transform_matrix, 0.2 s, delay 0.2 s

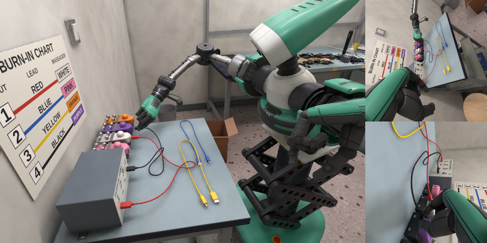R 655 -157 56, 72 -9 -69, 13 99 1, 0, tips 16 38 124, 19 57 127, 6 45 63, -10 43 57, -22 42 51. L 380 400 244, 40 13 -91, -34 94 -1, 14, tips 15 -27 124, 15 -68 126, 6 -44 74, -10 -41 66, -22 -39 60. Base. Camera 637 606 489, -19 -85 -49, -97 24 -4
right matrix: -0.684 0.134 0.717 0.655 0.100 0.991 -0.090 -0.157 -0.722 0.010 -0.691 0.056; gripper: 0.000; thumb: 0.016 0.038 0.124; index: 0.019 0.057 0.127; middle: 0.006 0.045 0.063; ring: -0.010 0.043 0.057; little: -0.022 0.042 0.051
left matrix: -0.851 -0.340 0.399 0.380 -0.314 0.940 0.131 0.400 -0.420 -0.014 -0.907 0.244; gripper: 0.014; thumb: 0.015 -0.027 0.124; index: 0.015 -0.068 0.126; middle: 0.006 -0.044 0.074; ring: -0.010 -0.041 0.066; little: -0.022 -0.039 0.060
base: 0.000 0.000 0.000

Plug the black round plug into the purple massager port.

right matrix: -0.684 0.134 0.717 0.661 0.100 0.991 -0.090 -0.161 -0.723 0.011 -0.691 0.055; thumb: 0.019 0.066 0.111; index: 0.022 0.025 0.112; ring: -0.010 0.043 0.056; little: -0.021 0.042 0.050
left matrix: -0.851 -0.340 0.399 0.380 -0.314 0.940 0.132 0.400 -0.420 -0.013 -0.908 0.244; index: 0.015 -0.067 0.126; ring: -0.010 -0.041 0.065; little: -0.021 -0.039 0.059
